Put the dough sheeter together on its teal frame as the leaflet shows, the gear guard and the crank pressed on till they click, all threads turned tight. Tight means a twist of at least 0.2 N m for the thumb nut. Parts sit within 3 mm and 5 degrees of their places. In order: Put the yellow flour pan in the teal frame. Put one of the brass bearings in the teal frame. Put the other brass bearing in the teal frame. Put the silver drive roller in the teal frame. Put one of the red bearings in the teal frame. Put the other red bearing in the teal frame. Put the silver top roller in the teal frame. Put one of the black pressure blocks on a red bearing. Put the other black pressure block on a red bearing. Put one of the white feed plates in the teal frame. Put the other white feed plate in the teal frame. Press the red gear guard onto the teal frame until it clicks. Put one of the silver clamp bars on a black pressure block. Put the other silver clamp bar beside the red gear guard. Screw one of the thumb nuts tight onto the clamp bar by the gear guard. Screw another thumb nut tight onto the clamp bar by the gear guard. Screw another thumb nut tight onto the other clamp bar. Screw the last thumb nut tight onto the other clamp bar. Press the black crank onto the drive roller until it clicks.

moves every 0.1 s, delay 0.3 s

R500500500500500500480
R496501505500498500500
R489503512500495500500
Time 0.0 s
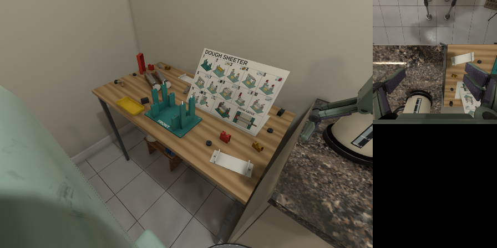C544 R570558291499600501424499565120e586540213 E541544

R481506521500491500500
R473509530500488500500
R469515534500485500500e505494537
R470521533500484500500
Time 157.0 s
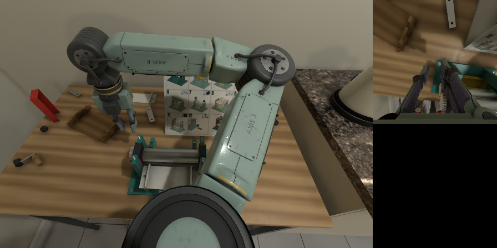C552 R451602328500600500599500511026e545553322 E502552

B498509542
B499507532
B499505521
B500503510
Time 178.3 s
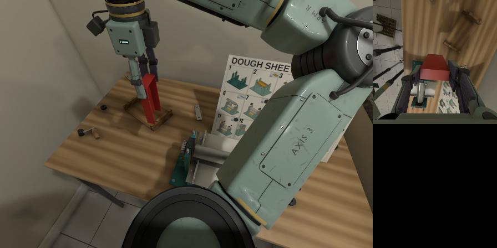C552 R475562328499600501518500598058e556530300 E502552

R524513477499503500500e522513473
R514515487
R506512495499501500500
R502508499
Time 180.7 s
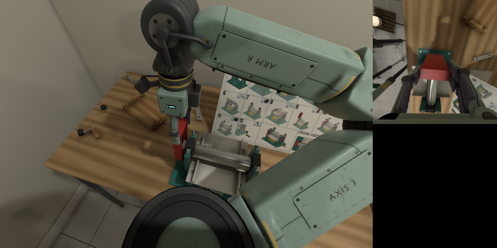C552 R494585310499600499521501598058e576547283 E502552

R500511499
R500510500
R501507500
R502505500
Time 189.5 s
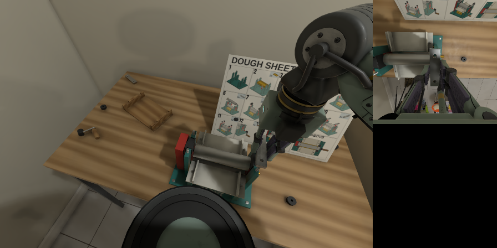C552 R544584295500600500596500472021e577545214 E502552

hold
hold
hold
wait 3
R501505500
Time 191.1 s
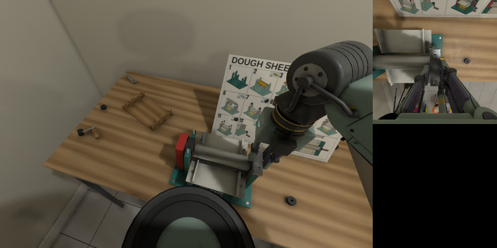C552 R545592294500600501596501472021e577548211 E502552

hold
hold
hold
R499494501
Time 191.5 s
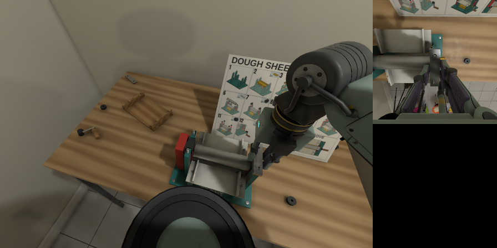C552 R545593294500600501596501472026e577548211 E502552

R498483503
R494475512500499500500
R487472526500497500500
R479478538500494500512e508480551
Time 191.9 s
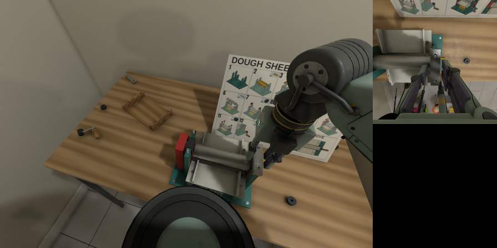C552 R545591295500600501596501472032e577548211 E502552

R475490544500492500500e513493564
R473499547500492500500e511501570
R473505547500492500500e503498565
R473509548501492500500
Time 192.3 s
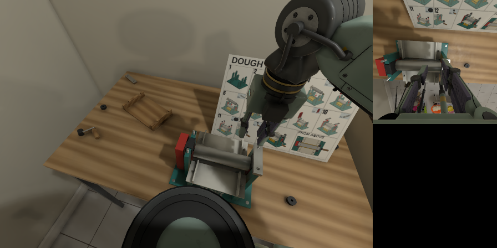C552 R538580307500600501598501478035e579539225 E502552

R474512547501492500500
R475514547501491500500
R476515548501491500500
R477516547502492501500
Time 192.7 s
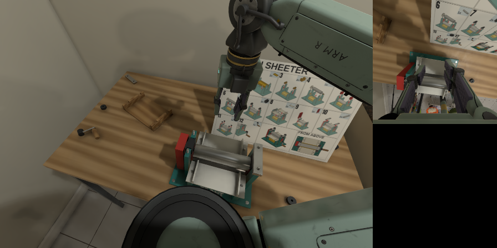C552 R526583328500600500599500490044e580538254 E502552

R478517547502492500500
R478518547501492500500
R478519547501492500500
R479522546501493500500
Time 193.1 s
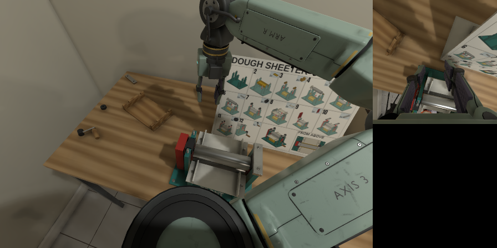C552 R515589349499600500600501503044e575538278 E502552

R482525542501494500500
R485527535502495500500
R491525522502497500500
R496518511
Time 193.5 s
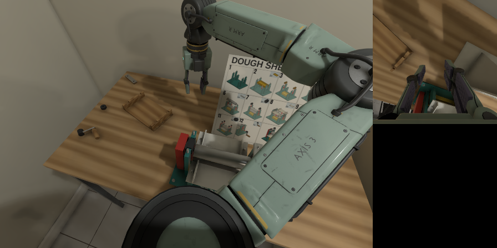C552 R506598369499600499599501514044e565542298 E502552

R500508504
hold
R501501500
hold
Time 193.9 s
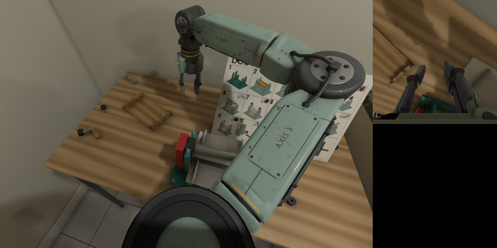C552 R502607378500600500598500518044e560548307 E502552

hold
hold
R501500500
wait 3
B502499504
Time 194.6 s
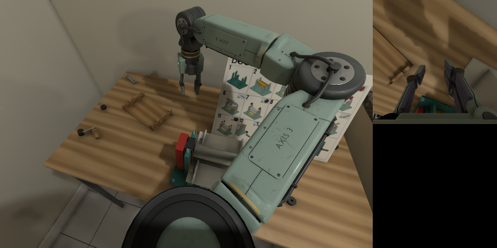C552 R502607378499600501598500518044e560548307 E502552

B509496517
B518493535
B525491550
B529490557
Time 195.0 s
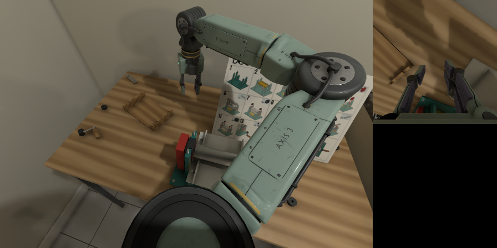C552 R502607378499600501598500518044e560548307 E502552

B529490558
B526491552
B520493540
B511496523
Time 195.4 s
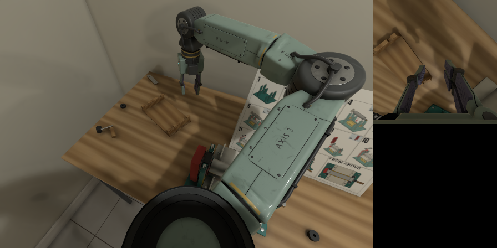C552 R502607378499600501598500518044e562548304 E502552

hold
hold
hold
hold
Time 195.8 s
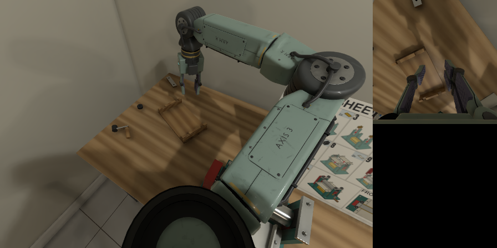C553 R502608378500600501598500518044e560548307 E502552

hold
hold
R496500508500498500500
R490500518500496500500
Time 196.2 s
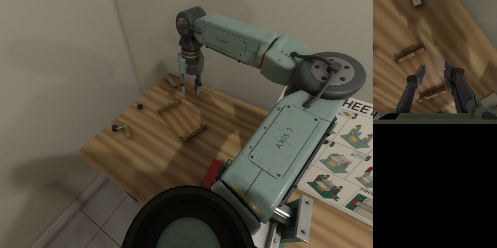C552 R502607378500600501598500518044e560548307 E502552

R484501530500495500500
R480501538500493500500
R478501542500491500500
R477502543501491500500
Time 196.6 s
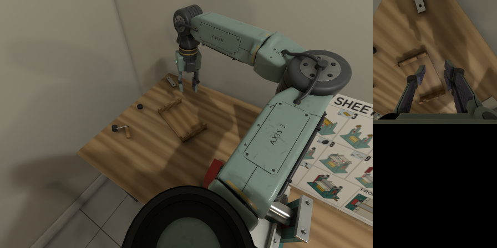C552 R500607383499600501598500522044e557549310 E502552

R477503544501491500500
R477505544501491500500
R478508542501492500500
R480511540502493499500
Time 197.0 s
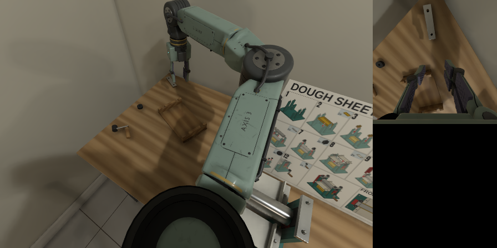C552 R490608402499600500594501534044e541553323 E502552

R484515532502494499500
R489518521
R495516512502498500500
R498510506
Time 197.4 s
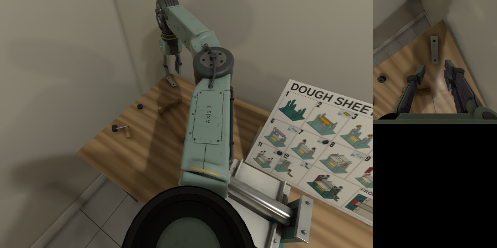C552 R481613419499600499589501545044e515559334 E502552

R500506503
R500504501
hold
hold
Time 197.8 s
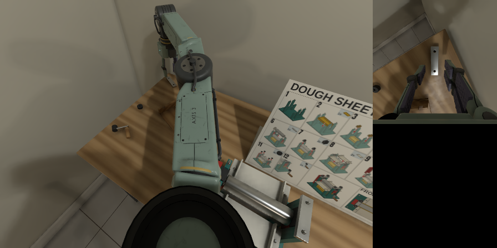C552 R479619423499600500588500547044e504564336 E502552

hold
hold
hold
hold
hold
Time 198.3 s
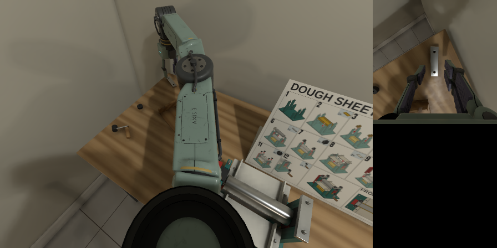C552 R479620423499600501588500547044e505564336 E502552

R499500500
hold
R499500500
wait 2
R500507500
R500515500
R500519501
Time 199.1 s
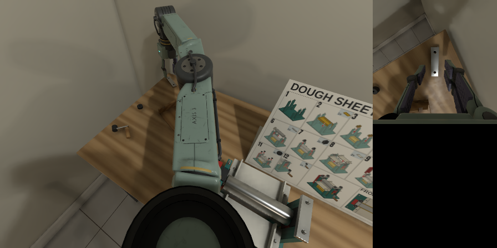C552 R479620423499600501588500547044e504564336 E502552

R500519501499501500500
R500515500
R500511500500500500469
R501507500
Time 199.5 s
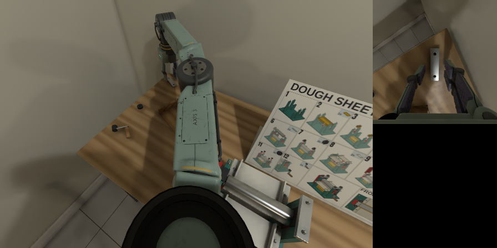C552 R479626423499600500588500547044e505567336 E502552

R500504500
hold
hold
hold
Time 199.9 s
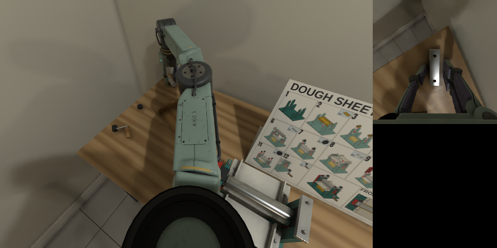C552 R479630423499600500588500547034e505569337 E502552

hold
hold
R499489498
R498478494
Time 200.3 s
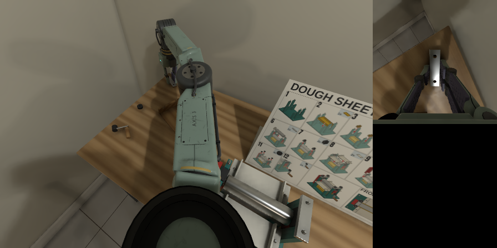C552 R479631423500600500588500547022e505569337 E502552

R495472482
R491471470500501500500
R488473460
R486477454499502500500
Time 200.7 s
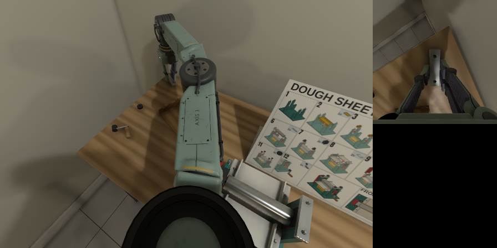C552 R478624421500600500588500547021e507567336 E502552

R486482452
R485484452498502501500
R484485451
R484485450499502500500
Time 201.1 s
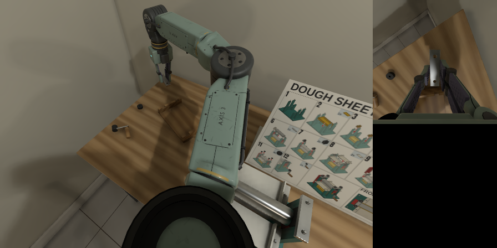C552 R472613404500600502589499545021e525557331 E502552

R484486449499502500500
R484487449
R483488450498502500500
R483489451498503500500
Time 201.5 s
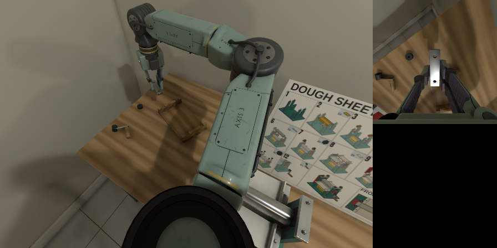C552 R466607382500600502591499542021e535550325 E502552

R483489450e506501497
R484489451499502500500e505506500
R483489451499503500500
R483488451499503500500
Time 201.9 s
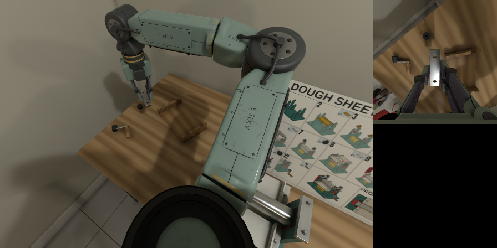C552 R458602360500600501592500540021e540543321 E502552

R483488450499503501500e496501503
R483488450500503501500e492504506
R483488451499504500500e488494504
R484488453499504500500e484493505
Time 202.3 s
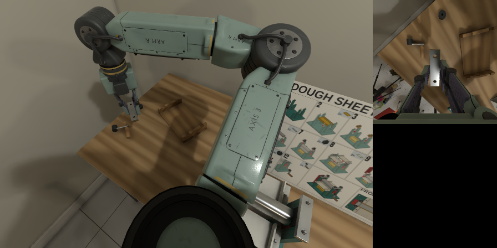C552 R451597339500600501593500536021e540542320 E502552

R487491463499503500500e485503509
R491494474499502500500e487505508
R495496487
R498498495
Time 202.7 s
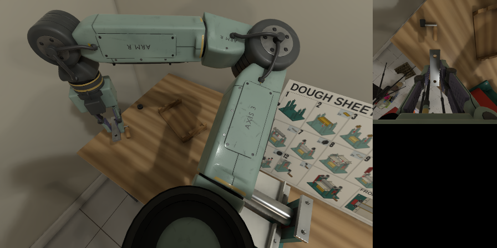C552 R445592318500600501595500531021e535541322 E502552

hold
hold
hold
B500500495
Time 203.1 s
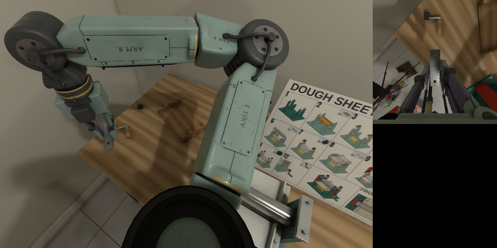C552 R443591312500600500596500529021e532541324 E502552

B499499486
B499497475
B499495464
B499495455
B499494447
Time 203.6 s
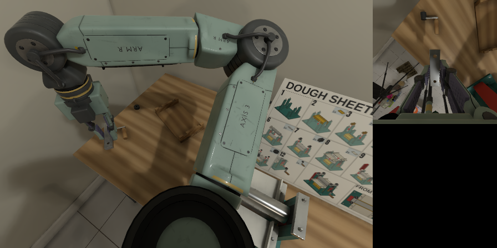C552 R443591312500600500596500529021e530541324 E502552

B499493439
B499493434
B499492429
B498492426
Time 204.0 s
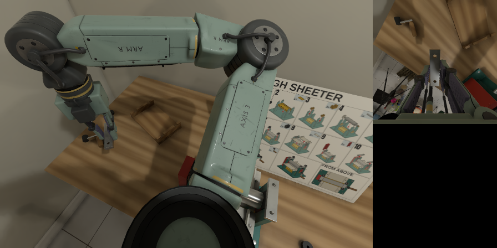C552 R443591312500600500596500529021e528542324 E502552

B498492424
R500499500 B498492425
B499491427
B499492431
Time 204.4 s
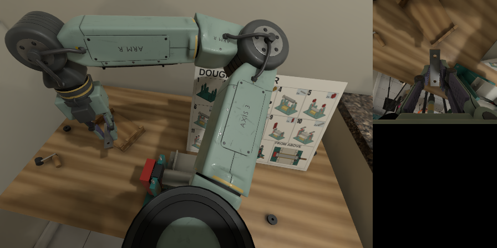C552 R443591312500600500596500529021e527542325 E502552

B498493437
B498494442
B499494449
B500495460
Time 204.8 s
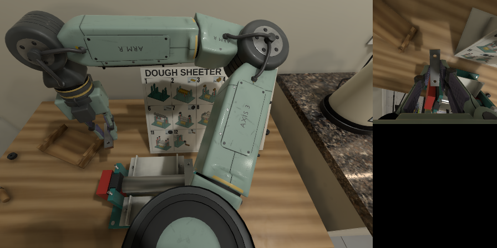C552 R443591313500600500596500529021e528542324 E502552

B500497469
B499498479
B499499490
hold
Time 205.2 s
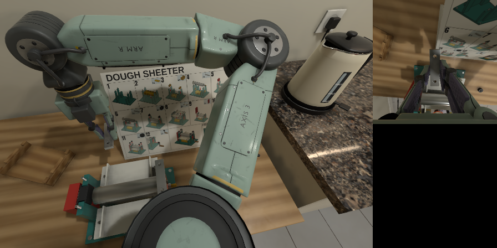C552 R443591313500600500596500529021e530542324 E502552

hold
hold
hold
R499491494
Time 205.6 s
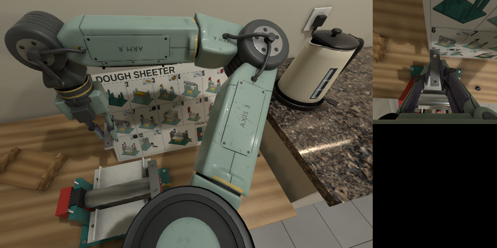C552 R443591313500600500596500529021e532542324 E502552

R496482486500501500500
R494477473
R493478461500501500500e482489501
R492482455500502500500e475495506
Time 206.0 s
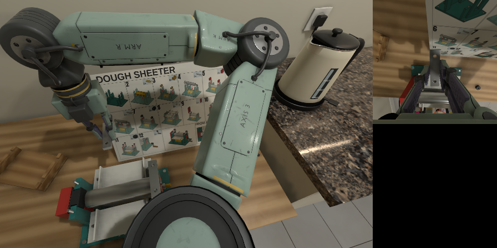C552 R442588311500600500596500529021e531541323 E502552

R491486451e469497508
R490491450499502500500e465495506
R491498452499503500500e464497506
R493509461e467503507
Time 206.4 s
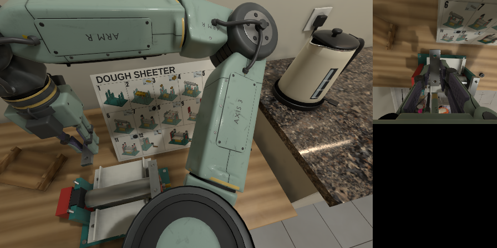C552 R439579293500600501596500527021e524535323 E502552

R495517473499502500500e472511509
R498517486e481517510
R499513495e489515508
R500508499e495509504
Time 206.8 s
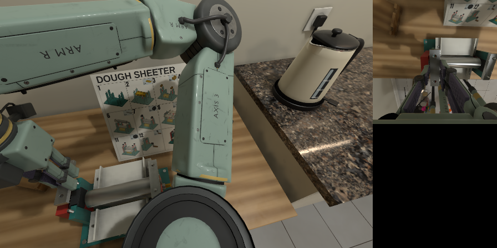C552 R435580275500600501597500524021e509534326 E502552

R500503500
R500501500
hold
hold
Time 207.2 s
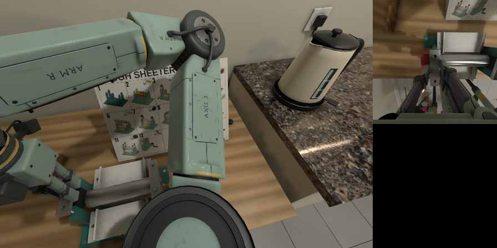C552 R435586272500600500597500523021e503540329 E502552

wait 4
R500504499
R500509498501500501500
R500511498
R500510499500500500500
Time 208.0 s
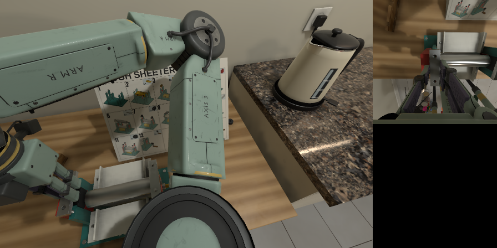C552 R435586272500600500597500523021e503540329 E502552

R500509500
R500508500
R500505500
hold
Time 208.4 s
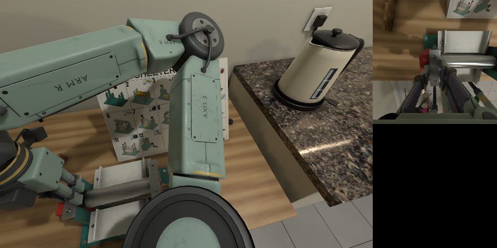C552 R435591271500600500597500523021e503541330 E502552

hold
R500503500500500500510
hold
hold
hold
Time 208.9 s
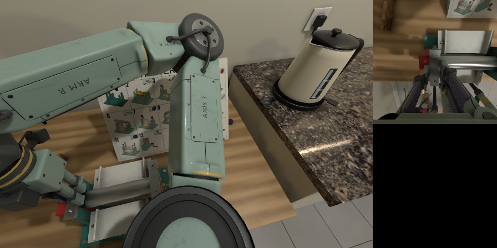C552 R435592272500600500597500523021e503541330 E502552

R500494501
R499484502
R496476510500497500500e500500500
R490473524500492500500
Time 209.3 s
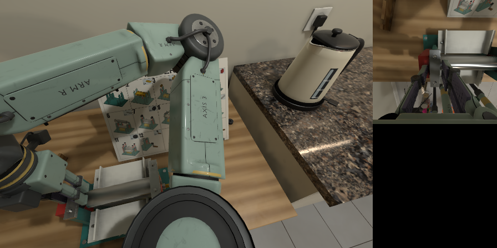C552 R435593271500600500597500523032e503541330 E502552

R486477536500489500514
R483485543500487499500
R482491547500486499500e504503501
R481495549501486500500e504501500
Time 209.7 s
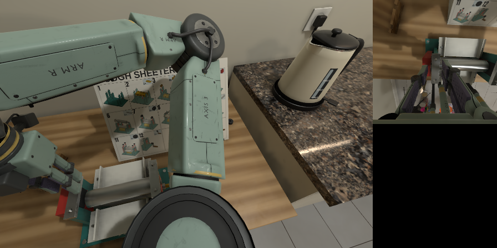C552 R433583277499600500596501529032e503542330 E502552

R481497548501486501500e502498499
R480500549501485500500e500497499
R481503550501485500500e494502501
R481505548501486501500e493501501
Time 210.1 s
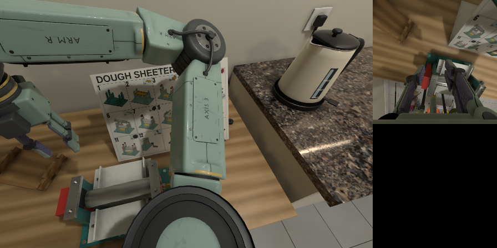C552 R425578297500600500588500547046e504544331 E502552

R481506550501486501500e493497499
R483507551501486501500
R488508551501485500500
R495509551501485500500
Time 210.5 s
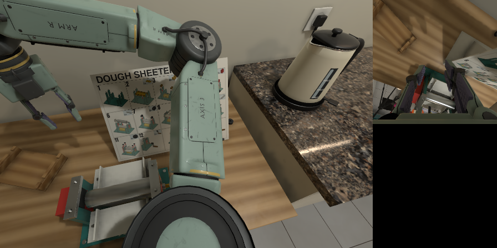C552 R417579318500600499576501565046e502544331 E502552

R505509550501485501500e504502501
R516509548502486501500e514497499
R526510544502486500500e519504501
R533513539501486500500e525510502
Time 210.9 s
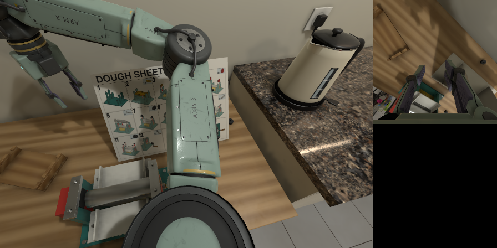C552 R412582341500600499559501580046e498547332 E502552

R536516534501486500500
R539517529501487500500
R542520525500487500500e534502495
R542521522500487500500e534500493
